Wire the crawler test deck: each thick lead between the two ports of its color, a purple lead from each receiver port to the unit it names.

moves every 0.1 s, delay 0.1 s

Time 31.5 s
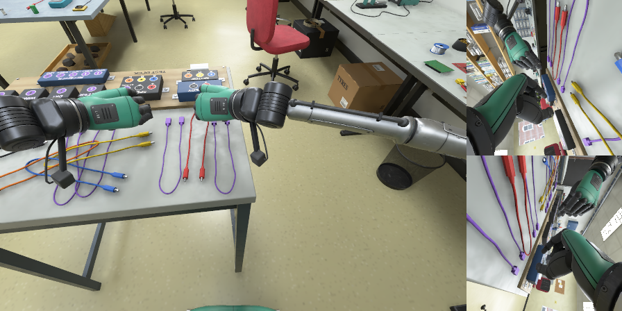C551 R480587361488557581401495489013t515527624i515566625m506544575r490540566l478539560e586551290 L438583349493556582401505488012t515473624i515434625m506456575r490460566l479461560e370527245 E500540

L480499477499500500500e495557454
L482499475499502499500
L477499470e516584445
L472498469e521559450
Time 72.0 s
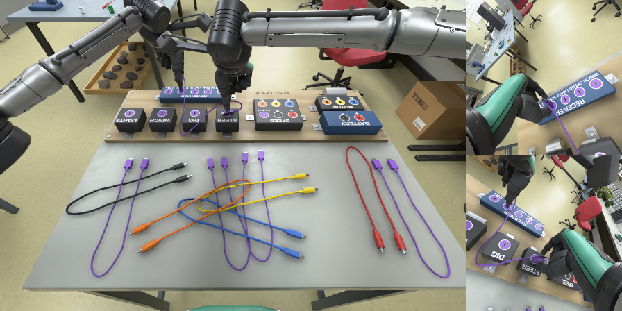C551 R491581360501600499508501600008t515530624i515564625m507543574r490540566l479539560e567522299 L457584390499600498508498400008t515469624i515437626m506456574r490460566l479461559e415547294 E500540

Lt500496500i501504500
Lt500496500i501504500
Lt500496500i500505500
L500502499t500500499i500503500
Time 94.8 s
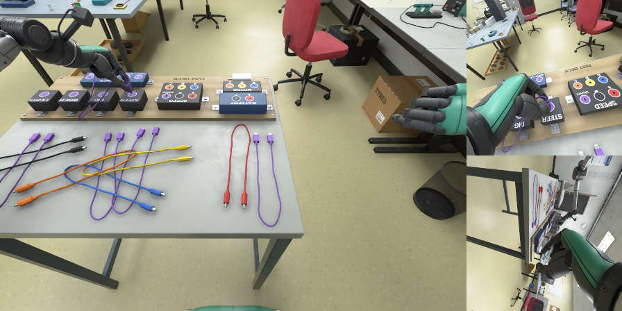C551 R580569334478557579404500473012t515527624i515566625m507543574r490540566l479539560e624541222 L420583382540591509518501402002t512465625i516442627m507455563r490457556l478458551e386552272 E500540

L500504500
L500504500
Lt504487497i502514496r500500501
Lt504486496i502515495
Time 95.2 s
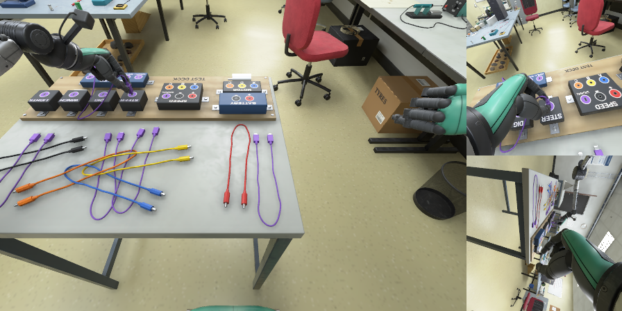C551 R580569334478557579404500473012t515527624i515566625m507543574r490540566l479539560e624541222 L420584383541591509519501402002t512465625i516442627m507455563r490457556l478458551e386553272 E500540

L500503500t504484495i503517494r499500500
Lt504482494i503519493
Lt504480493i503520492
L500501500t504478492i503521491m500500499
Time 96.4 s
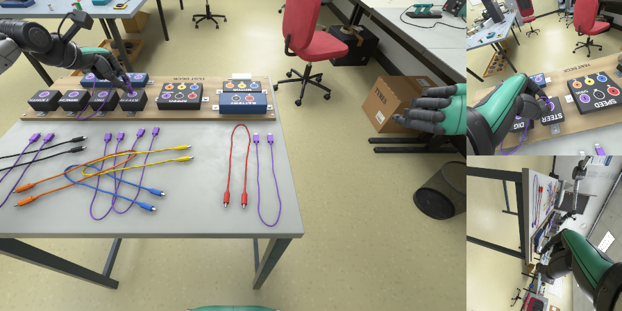C551 R580569334478557579404500473012t515527624i515566625m507543574r490540566l479539560e624541222 L420583383540591508516502401002t513466625i516443626m507455563r490457556l478458551e386553272 E500540

L501506500t503485496i502514496
L501507500t503484495i503515495r500500499
L501508500t503482494i503517494
L501508500499497500500t502481494i503519493m500500499
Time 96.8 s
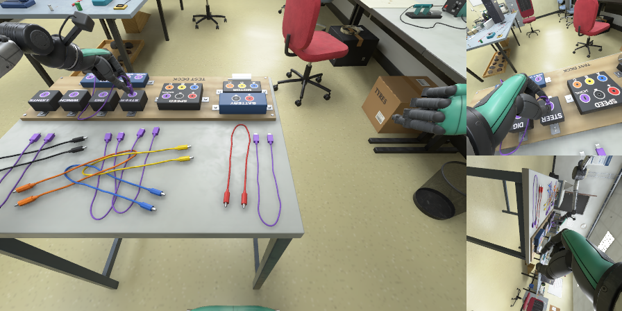C551 R580569334478557579404500473012t515527624i515566625m507543574r490540566l479539560e624541222 L420584383540591509516503401002t513466625i516442627m507455563r490457556l478458551e386553273 E500540

L500507500499490500500t503480493i503521492
L500507500499492501500t503479492i504522491
L500508500499504501500
L501507501499514500500e503499505
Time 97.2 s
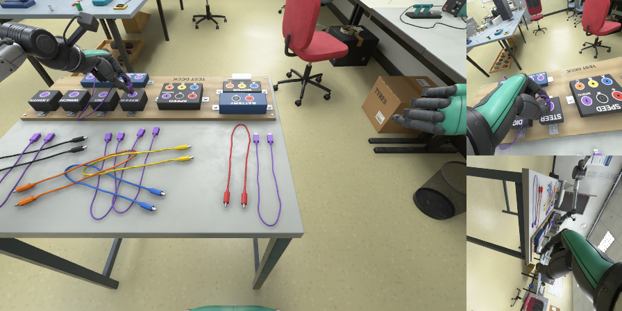C551 R580569334478557579404500473012t515527624i515566625m507543574r490540566l479539560e624541222 L420584383539591512523503403001t512465625i516443627m507455562r490457556l478458551e386553272 E500540

L501507501499516500500
L500507500499508500500
L500507499499497500500
L500507499500492500500
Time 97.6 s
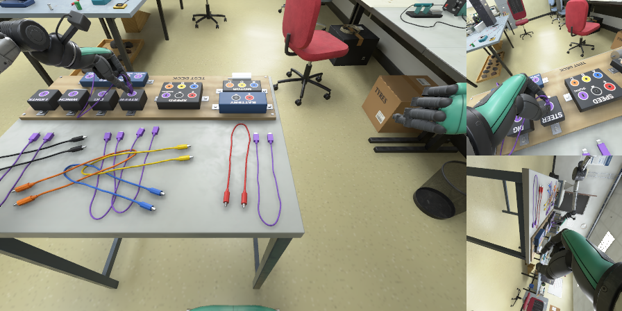C551 R580569334478557579404500473012t515527624i515566625m507543574r490540566l479539560e624541222 L420584383541591506508503400001t512466625i516443626m507455562r490457556l478458551e387552273 E500540

L500507499500494500500
hold
hold
L500502500
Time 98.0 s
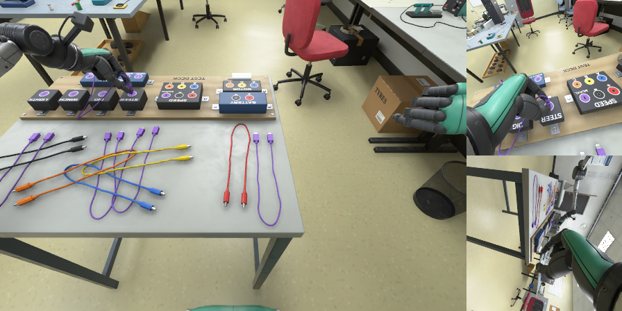C551 R580568334478557579404500473012t515527624i515566625m507543574r490540566l479539560e624541222 L420584383541591509515503401001t512466625i516443626m507455562r490457556l478458551e386552272 E500540

L500498500498500501500
L500498500498499500500
L499499500499498499500
Lt504484495i502516494
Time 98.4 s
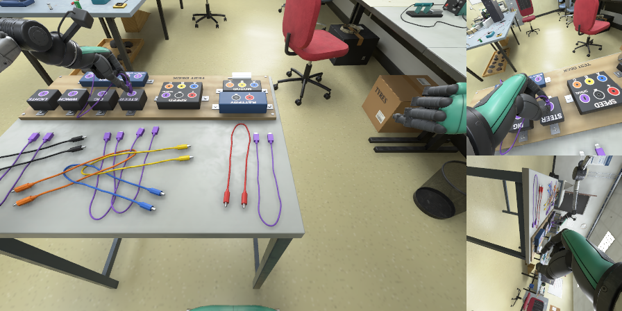C551 R580569334478557579404500473012t515527624i515566625m507543574r490540566l479539560e624541221 L420583382540591508516502401001t512466625i516443626m507455562r490457556l478458551e386552272 E500540

L499501499t504488497i502511496
L500503500
L500505500m500500501
L500506500t503486496i502514495
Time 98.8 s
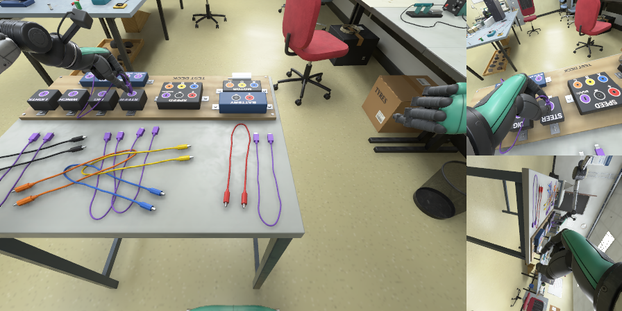C551 R580568334478557579404500473012t515527624i515566625m507543574r490540566l479539560e624541222 L420584382541591509517502401002t513466625i517443626m507455562r490457556l478458551e386552272 E500540

L500507500t503484496i502515495
L501508500t503482495i502517494
L501509500499499501500t503481494i502519493m500500499
L501509500499495501500t503479493i503521492
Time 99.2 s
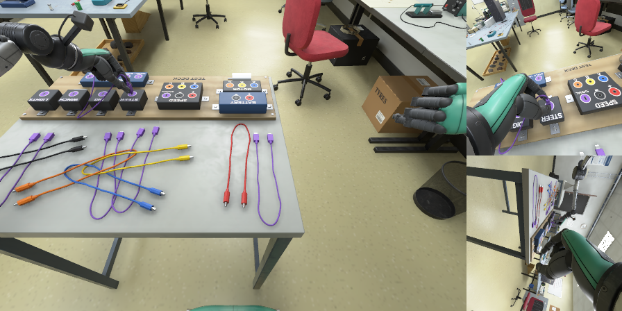C551 R580568334478557579404500473012t515527624i515566625m507543574r490540566l479539560e624541222 L420584383541591509517502402002t514465625i516442627m507455563r490457556l478458551e386552272 E500540

L501508500499491501500
L501508499499491500500
L500508500i500521491
L500508501499503500500
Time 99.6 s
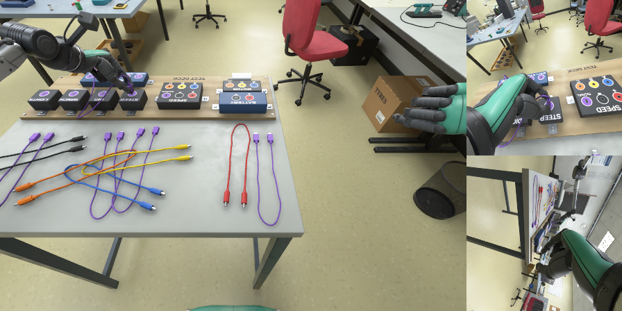C551 R580569334478557579404500473012t515527624i515566625m507543574r490540566l479539560e624541222 L420584383540591513527502404001t512465625i521444627m507455562r490457556l478458551e385552272 E500540

L500508502499511500500
L500508501499517500500
L500508501499516500500
L501507500499505500500
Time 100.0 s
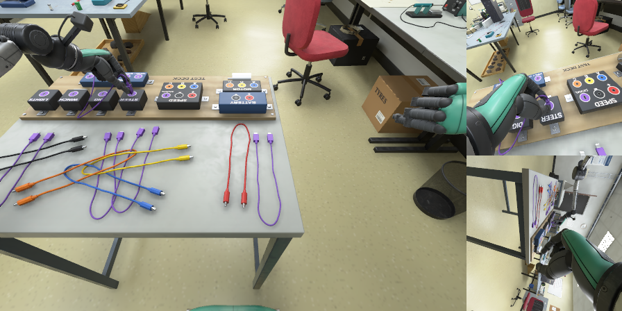C551 R580568334478557579404500473012t515527624i515566625m507543574r490540566l479539560e624541222 L420584383541591507512502401001t513466625i516443626m507455562r490457556l478458551e386553273 E500540

L501507500500493501500
L500507499500491501500e495498495
hold
hold
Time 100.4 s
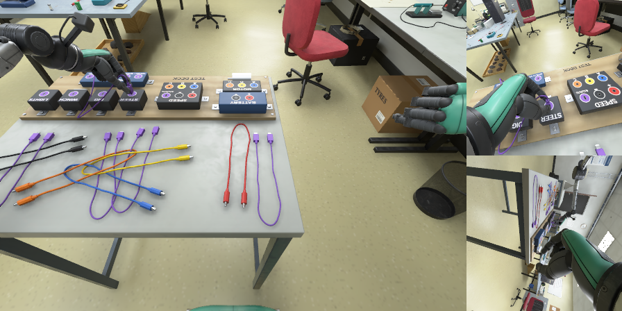C551 R580568334478557579404500473012t515527624i515566625m507543574r490540566l479539560e624541222 L420584383541591509517503401001t513466625i516443626m507455562r490457556l478458551e386552272 E500540

hold
L500505500t504481493i503518493m500500501r500500501
L500503499t503490496i501508496m499500504r500502503l501502502
L500502499t503500499i499497499m499501509r500501505l500501505
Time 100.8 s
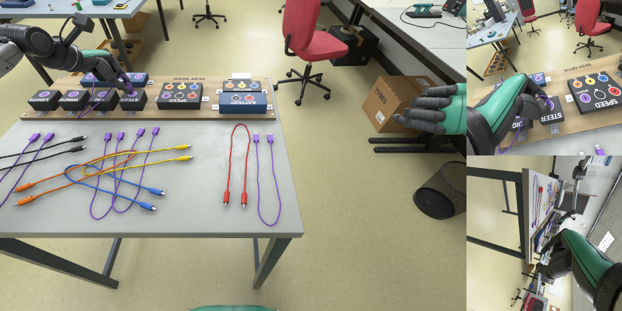C551 R580569334478557579404500473012t515527624i515566625m507543574r490540566l479539560e624541222 L420585383541591509517503401002t513466625i517443626m507455563r490457557l478458551e386552272 E500540

L501500500499500500500t502504500i498494499m500501511r500501505l501502505
Lt502505500i498494499r500501504l500501504
L501498500499500501500i499495500m500500503r500500502l500500502
L502496499498500508500i500498500r500500502l500500502
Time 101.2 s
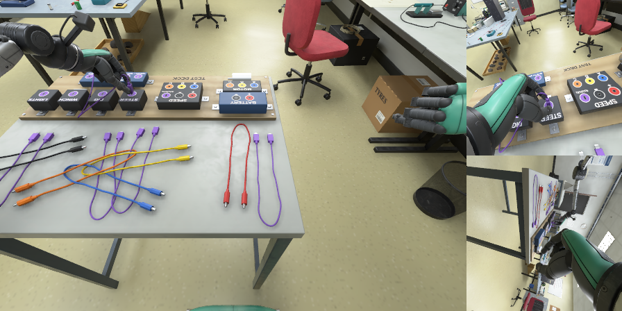C551 R580569334478557579404500473012t515527624i515566625m507543574r490540566l479539560e624541222 L421585382541591508517502401008t515470625i515437625m507456574r490459562l478461557e386552272 E500540

L504494500497500515500t500500499r500500502
L506492500496500520500t500499500i500501500r500500502l501500502
L506493500495499521500r500500502
L506492500495499521500
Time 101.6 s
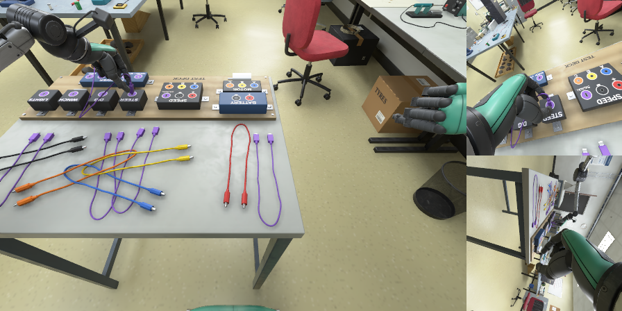C551 R580569334478557579404500473012t515527624i515566625m507543574r490540566l479539560e624541222 L421583382521598504517500401009t515470624i515436625m506456574r490459565l478461559e388549275 E500540

L505493500496500519500r500501501
L503496500497500513500
L501499500
L500500500
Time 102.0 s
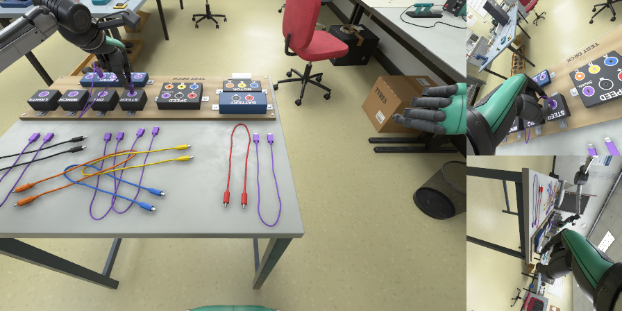C551 R580569334478557579404500473012t515527624i515566625m507543574r490540566l479539560e624541222 L422581382500600499517499402008t515470624i515437625m506456574r490460566l479461559e393546281 E500540

hold
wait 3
L500501500
hold
hold
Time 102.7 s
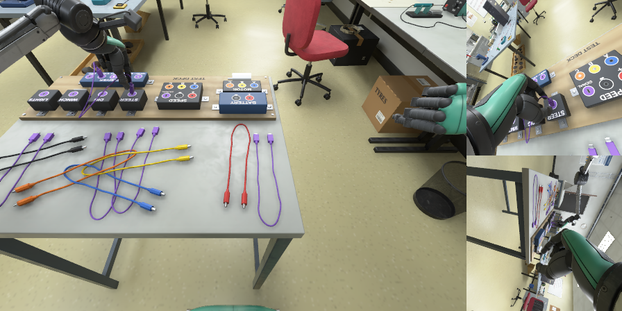C551 R580569334478557579404500473012t515527624i515566625m507543574r490540566l479539560e624541222 L422581382500600498517499402008t515470624i515437625m506456574r490460566l479461559e393546281 E500540

hold
L503500502t500497500i500502500
L505500503t500495500i500504500
L505500503t500495500i500505500
Lt500495500i501505500
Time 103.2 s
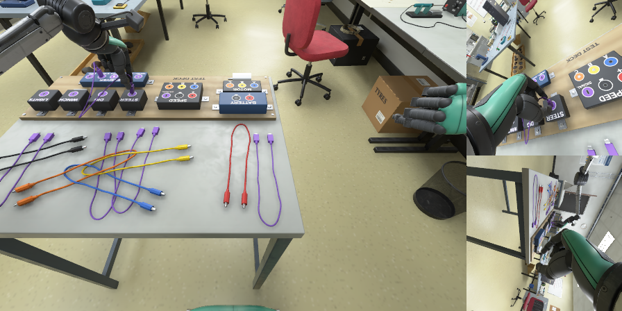C551 R580569334478557579404500473012t515527624i515566625m507543574r490540566l479539560e624541222 L423581383500600498517499402007t515468624i515437625m506456574r490460566l479461559e394546282 E500540

Lt500496500i501505500
L499500499t500496500i501505500
L499503500t500495500i500505500
L500507500t500497499i500504499
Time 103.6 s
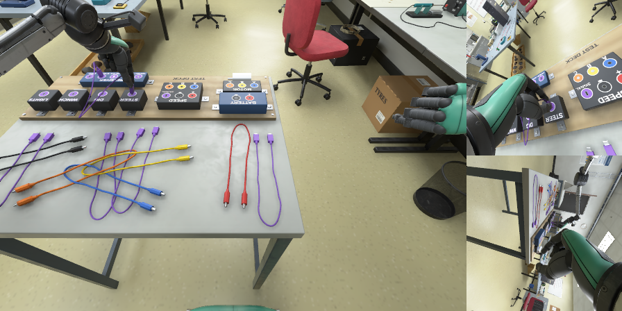C551 R580569334478557579404500473012t515527624i515566625m507543574r490540566l479539560e624541222 L424581383499600498517499402000t515463625i516443626m506456574r490460566l479461559e395546282 E500540

Lt501489496i502510496m500500498r500500498l500500499
Lt502480492i504521491m500500497r500500497l500500497
Lt502477492i504522491m500500497l501500497
Lt502478492m500500497r500500497
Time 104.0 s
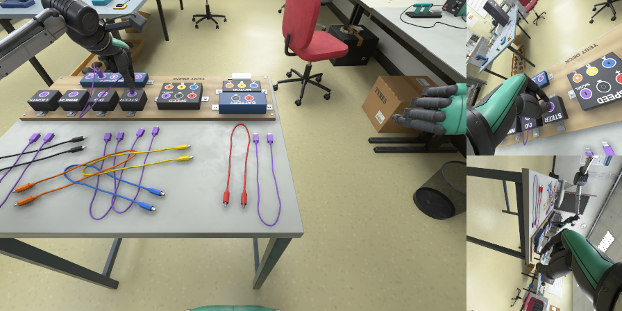C551 R580569334478557579404500473012t515527624i515566625m507543574r490540566l479539560e624541222 L424582383500600499517499401000t516461624i517445626m506456572r490460564l478461558e394546283 E500540

Lm500500497r500500497l501499498
Lt502481492i504519492m500500498r500500498l500500499
L499503500t501492496i502508496m500500501r500500501l500500501
L500502500t500505499i500495499m500500502r500499503l500500503
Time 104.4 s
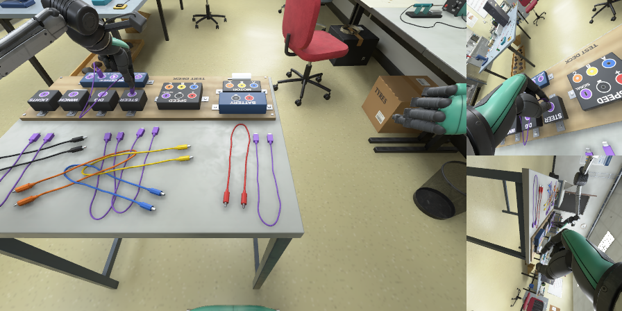C551 R580569334478557579404500473012t515527624i515566625m507543574r490540566l479539560e624541222 L424582383500600499517499401000t515461625i516446626m506456569r490460561l479460555e394546283 E500540

L500501500t500509500i499491500m500500502r500500504l500500503
L501499500t499509500i498490500m500500502r500500502
Lt499508500i498491500m500500502r500500502l500500501
Lt500502500i500497500m500500502l500500501
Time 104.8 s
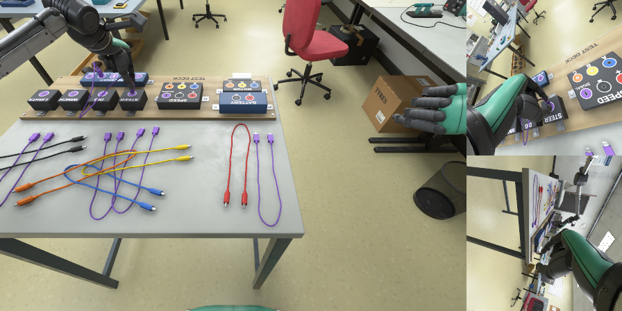C551 R580569334478557579404500473012t515527624i515566625m507543574r490540566l479539560e624541222 L424582383500600498517499402006t515468624i515438625m506456571r490460565l479460558e395546282 E500540

L500499499m500500502
L500499499501500499500i500501500
L500499499i500501500l501501501
Lm500500501
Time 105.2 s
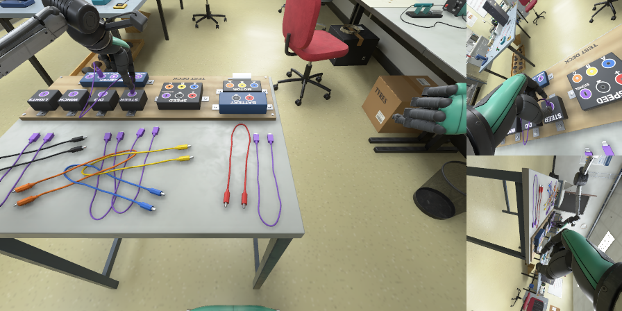C551 R580569334478557579404500473012t515527624i515566625m507543574r490540566l479539560e624541222 L424581383500600499517499402010t515471624i515435625m506456573r490460566l478460559e395546282 E500540

L500499500
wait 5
L500499499
hold
L499499500
hold
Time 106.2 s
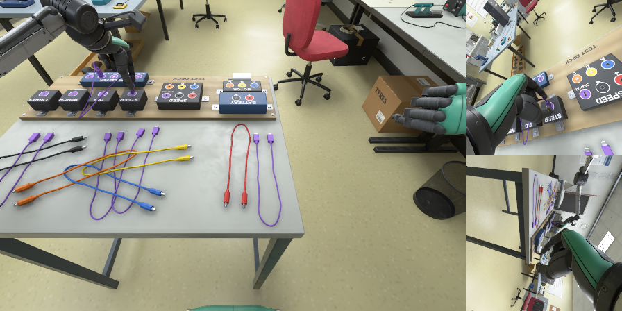C551 R580569334478557579404500473012t515527624i515566625m507543574r490540566l479539560e624541222 L425581383500600499517499401009t515471624i515436625m506456574r490460566l479461560e394546282 E500540

hold
hold
L500503499t500501500
L499505499
L499507499
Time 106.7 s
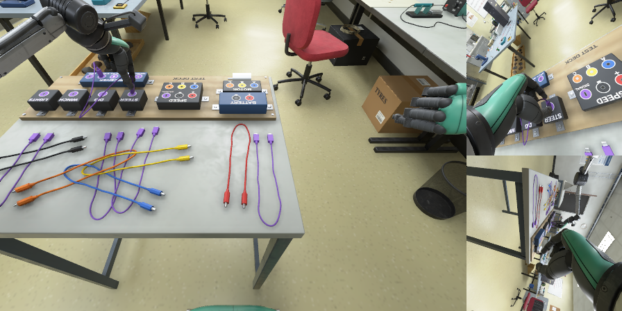C551 R580569334478557579404500473012t515527624i515566625m507543574r490540566l479539560e624541222 L424582383500600499517499402010t515471624i515436625m506456574r490460566l479461560e394546282 E500540

L499507500
L499507500
L499507499
hold
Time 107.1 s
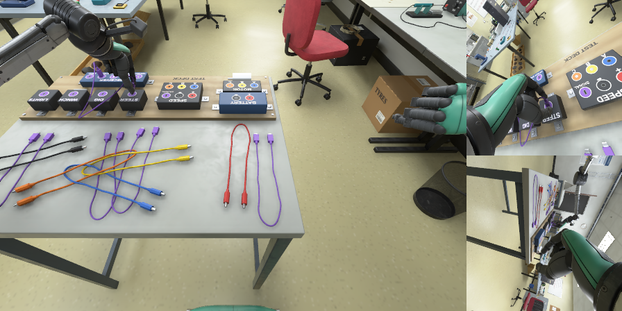C551 R580569334478557579404500473012t515527624i515566625m507543574r490540566l479539560e624541222 L424584383500600499517499402010t515472624i515436625m506456574r490460566l479461560e394547282 E500540

L500502499
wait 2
Lt500495500i500504500
hold
Li500504500
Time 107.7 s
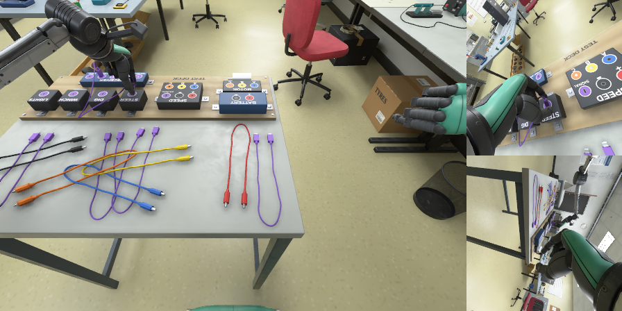C551 R580569334478557579404500473012t515527624i515566625m507543574r490540566l479539560e624541222 L424585383500600499517499402007t515469624i516438625m506456574r490460566l479461560e394548281 E500540

Lt500496500i501505500
Lt500496500i500499500
Lt499500500i500501500
Lt501490497i502512496m500500499r500500499l500500499
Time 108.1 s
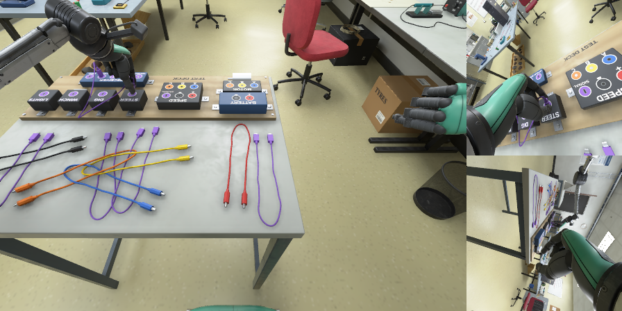C551 R580569334478557579404500473012t515527624i515566625m507543574r490540566l479539560e624541222 L424585383500600499517499402003t515466625i516439626m506456574r490460566l479461560e394548281 E500540

Lt502481493i504522492m500500497r500500497l500500497
Lt503473489i505528488
Lt503474489m500500497r500500497l501500497
Lm500500497r500500497l501499497
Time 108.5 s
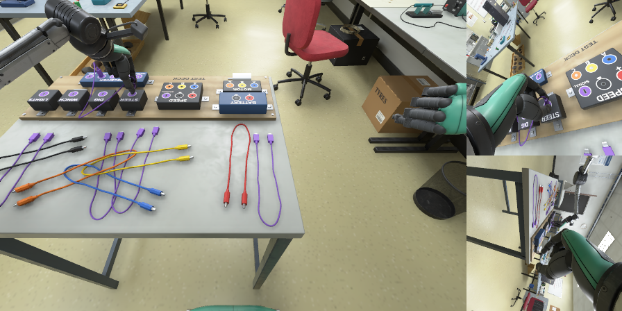C551 R580569334478557579404500473012t515527624i515566625m507543574r490540566l479539560e624541222 L424585383500600499517499402001t515465624i517442625m506456572r490460563l479461557e394548281 E500540

Lt504474489m500500497
L499501500m500500497r500500497l500500498
Lt504474489i505527488m500500497r500500497l500500498
L498501500
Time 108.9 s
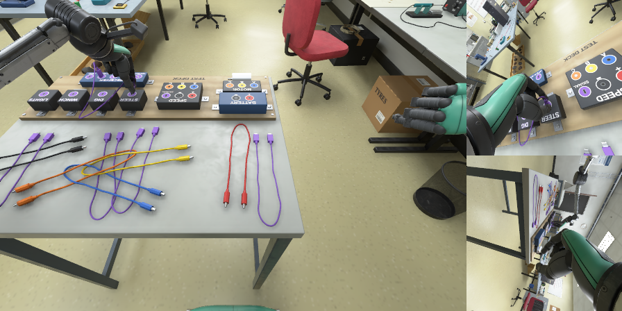C551 R580569334478557579404500473012t515527624i515566625m507543574r490540566l479539560e624541222 L424585383500600499517499401001t515465624i516442625m507456568r490460560l479461554e394548281 E500540

L497501500m500500497r500499497l500499498
L495502500
L495502499t503473489i505527487m500500497e497497498
L495503499500500501500m500499498r499499499l500499499
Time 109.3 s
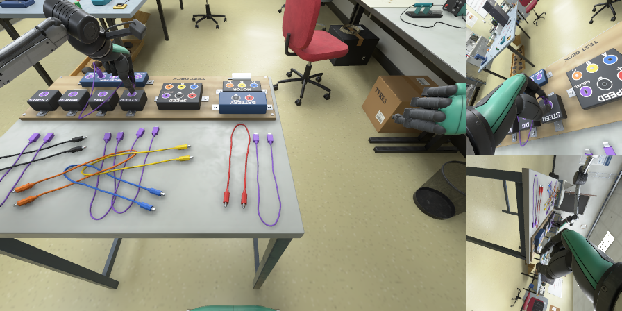C551 R580569334478557579404500473012t515527624i515566625m507543574r490540566l479539560e624541222 L423585383500600500517500401001t515465624i516442626m507456565r490459557l479460552e394548281 E500540

L495504499
L495505499
L496507499m500500499r500498499
L496508500
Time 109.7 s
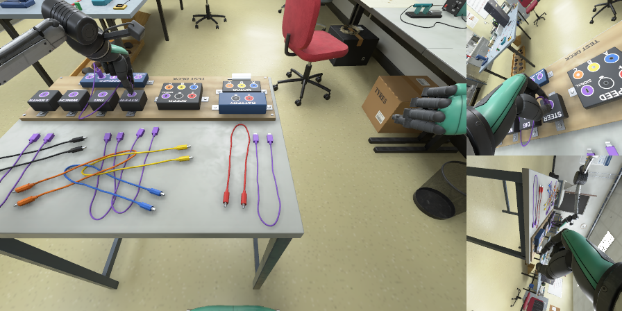C551 R580569334478557579404500473012t515527624i515566625m507543574r490540566l479539560e624541222 L422585383500600500517500401001t516465624i516442626m507455563r490458556l478459551e393547281 E500540

hold
hold
hold
L496503499t501475490i504525489
